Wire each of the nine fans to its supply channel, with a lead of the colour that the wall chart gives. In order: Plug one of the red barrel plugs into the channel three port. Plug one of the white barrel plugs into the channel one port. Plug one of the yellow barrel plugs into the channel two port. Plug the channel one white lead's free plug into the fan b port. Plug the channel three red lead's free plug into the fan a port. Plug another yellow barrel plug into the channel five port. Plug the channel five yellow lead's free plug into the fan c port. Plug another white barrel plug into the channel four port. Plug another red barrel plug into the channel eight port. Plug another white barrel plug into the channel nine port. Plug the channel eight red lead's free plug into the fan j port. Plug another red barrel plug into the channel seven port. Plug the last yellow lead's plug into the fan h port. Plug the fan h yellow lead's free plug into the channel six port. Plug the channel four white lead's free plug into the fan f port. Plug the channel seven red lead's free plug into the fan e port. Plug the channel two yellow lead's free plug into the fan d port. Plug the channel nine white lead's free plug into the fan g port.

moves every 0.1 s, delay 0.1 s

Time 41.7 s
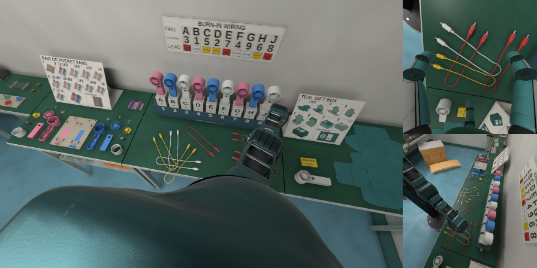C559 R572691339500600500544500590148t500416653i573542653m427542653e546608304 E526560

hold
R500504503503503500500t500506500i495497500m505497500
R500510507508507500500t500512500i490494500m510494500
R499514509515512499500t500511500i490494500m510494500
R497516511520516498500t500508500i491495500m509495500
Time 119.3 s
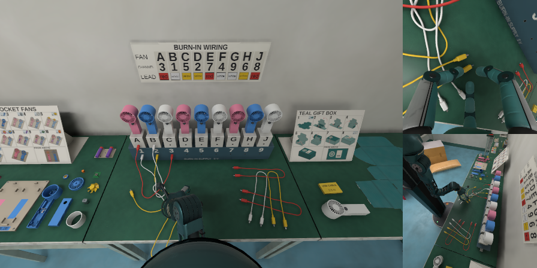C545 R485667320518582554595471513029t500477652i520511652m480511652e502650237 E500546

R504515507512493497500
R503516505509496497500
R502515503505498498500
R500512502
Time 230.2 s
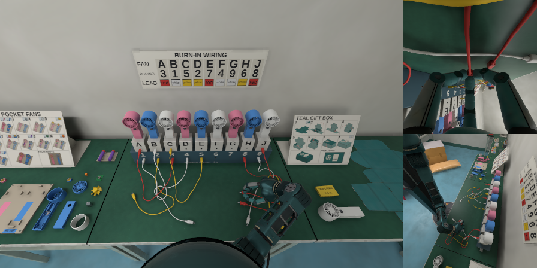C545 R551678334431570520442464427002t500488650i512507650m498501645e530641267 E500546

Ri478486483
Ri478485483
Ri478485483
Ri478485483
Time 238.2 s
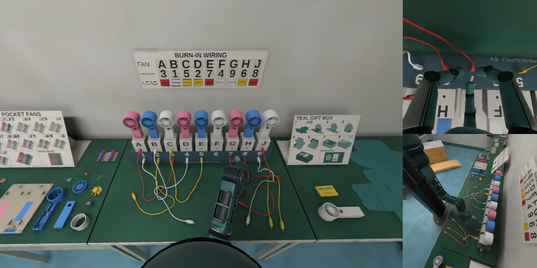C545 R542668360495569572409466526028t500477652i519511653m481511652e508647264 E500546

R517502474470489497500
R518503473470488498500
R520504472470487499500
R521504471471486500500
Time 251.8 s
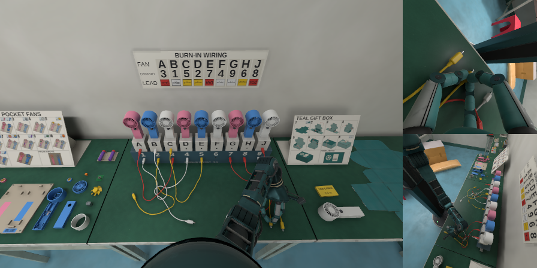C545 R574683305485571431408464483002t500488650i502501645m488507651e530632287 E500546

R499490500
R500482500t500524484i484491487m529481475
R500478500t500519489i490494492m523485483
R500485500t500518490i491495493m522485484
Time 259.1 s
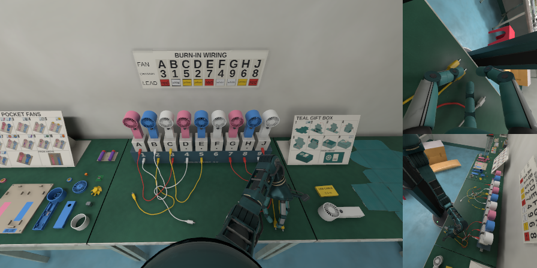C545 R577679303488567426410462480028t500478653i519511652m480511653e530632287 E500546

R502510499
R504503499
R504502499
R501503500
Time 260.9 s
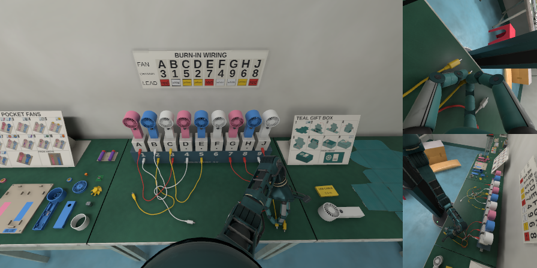C545 R578679303488567427409463481001t500487651i500500644m489506651e531631287 E500546

hold
Ri493496495m523485482
R500500500m523485482
R500499500m523485482
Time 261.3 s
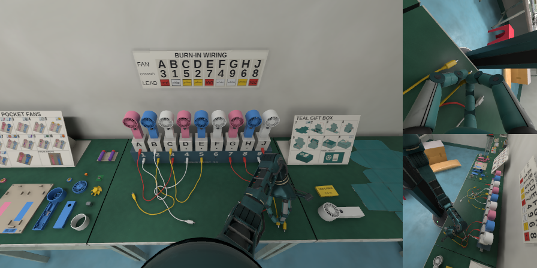C545 R578676303488567427409463481001t500487651i500500644m489506651e531631287 E500546

R500495500m523485483e501494500
R500487500m523484483e501486500
R500479500m523484483e501480500
R500475500i493496496m523484482e500478500
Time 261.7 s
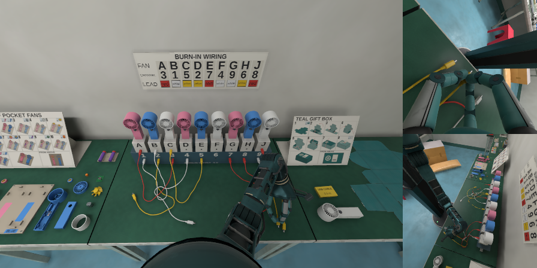C545 R578675303488567426409462481001t500487651i500500644m489506651e531631287 E500546

R500475500m523484482e500478500
R500478500t499519489m522484482e500479500
R499484500t499519489m522483482e500479500
Rt499519489m522483482
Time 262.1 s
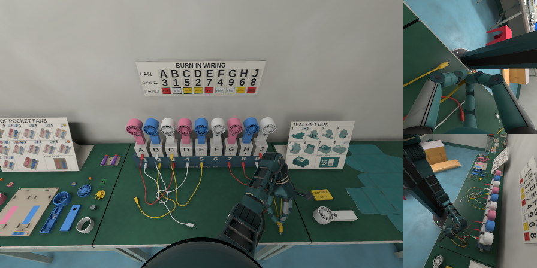C545 R578674303488567427409463481001t500487651i500500644m489507651e532631287 E500546

R500499500t499519489m522483482
Rt499519489i494496496m522483482
Rt499519489m522482482
Rt499519489m522482482
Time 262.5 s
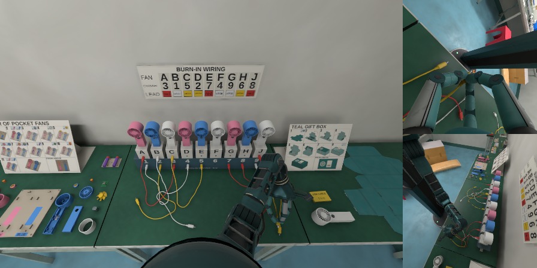C545 R578676303488567426409463481001t500487651i500500644m489507651e531631287 E500546

R499499500501501501500t499519489m522482482
R497498504503507501500t499519489m522482482
R496498510505513502500t499519489m522482482
R493499515508520503500t499519488i494496496m522482481
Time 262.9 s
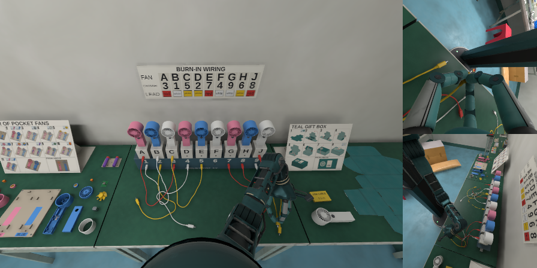C545 R577675303484568428409462484001t500487651i500500644m489507651e532630288 E500546

R491499519510526504500t499520488i494496496m522482481
R490499522511529505500t499520488i495496496m522481481
R490500522511529505500t499521487i493496495m524480479
R489501523511529505500t499520488i494496496m523481480
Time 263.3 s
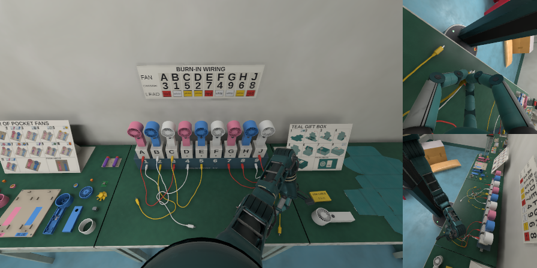C545 R573675312458575448410457511001t500487651i500500644m489506651e540623292 E500546

R489502524510530505500t499522486i492495494m525480477
R490503524510530506500t499525483i489493491m528478473
R490503525509530506500t499528481i486491489m531477470
R491503525509530507500t499528481m531477470
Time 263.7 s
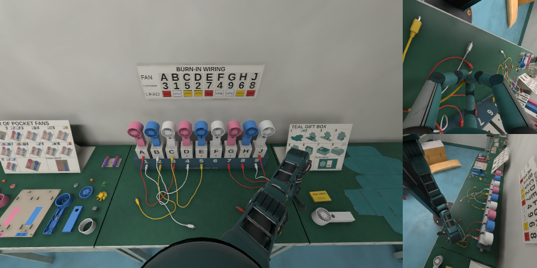C545 R568676323437576483425447540001t500487651i500500644m489506651e546619292 E500546

R491503526508530507500t499525483i489493492m529478473
R491503525507530508500t499526482i488493490m529477471
R491502526507530508500t499528481i487492489m531476469
R492501526506530509500t499528481m531476470
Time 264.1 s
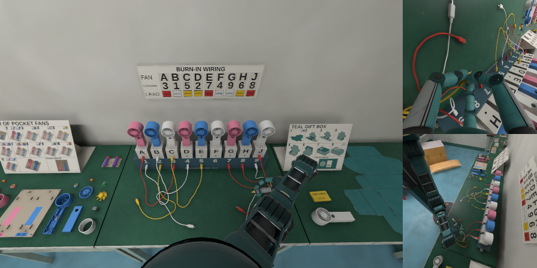C545 R563678335430569521454435560000t500487650i500500644m489506651e548620288 E500546

R492500525505530510500t499528481i487492490m531476469
R493499524503530510500t499528481i487492490m531476469
R493497523502530510500t499528481i487492490m531476469
R493495522500530511500t499528481i488492490m531476469
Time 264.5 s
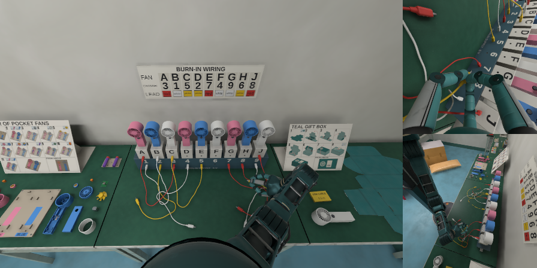C545 R560677347439557555492427568000t500487650i500500644m489506651e545626283 E500546

R493494520498530512500t499528481m531476469
R494492518497529512500t499528481m531476469
R495491517496529512500t499528481m531476469
R496490515494529513500t499526482i491494493m529476471
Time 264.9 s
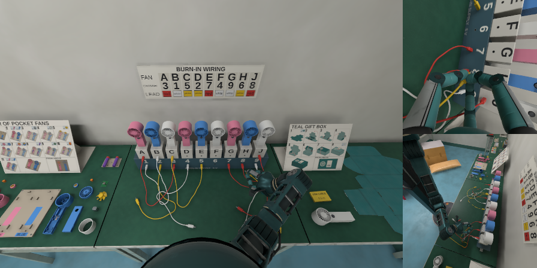C545 R558674356460550576533430564000t500487650i500500644m489506651e539632279 E500546

R497490513493528514500t498524484i494496496m526478475
R498490511493527514500t498521488i498498500m522479480
R498490510494526513500t498521488m522479480
R499491507494522511500t498521487i498498499m522479479
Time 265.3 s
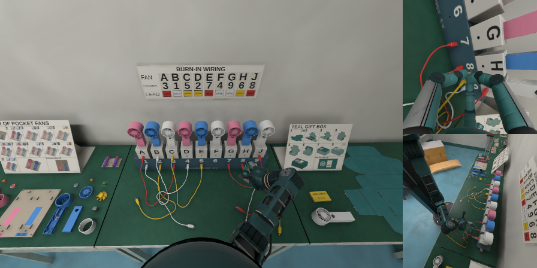C545 R557670363484553583569446548001t500487651i500500644m489506651e533637276 E500546

R499493505496516509500t498521487m522479480
R500497502498509505500t498521487i497498498m522479479
R500499501t498521487m522479480
Rt498521487m522479480
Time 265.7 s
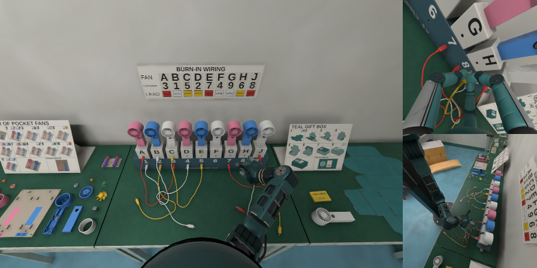C545 R557667365497557582585458532001t500487651i501500645m489506651e530638275 E500546

Rt498521487i498498499m522479480
Rt498521487i498498499m522478479
R500501506501499500500t498521487i498498499m522478479
R500502514502498500500t498521487i498498499m522478479
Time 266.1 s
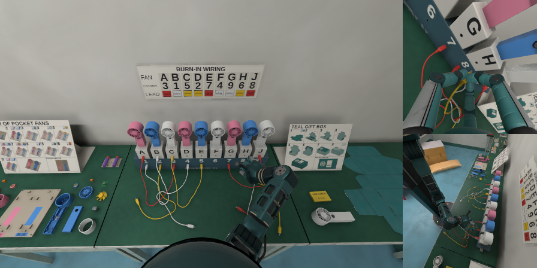C545 R557667365497557582585458532001t500487651i501500645m489506651e530638275 E500546

R500502517t498521487i498498499m522478479
R500501516t498521487i498498499m522478479
R500500512t498521486i498498499m522478479
R500500508t498521486i498498499m522478479
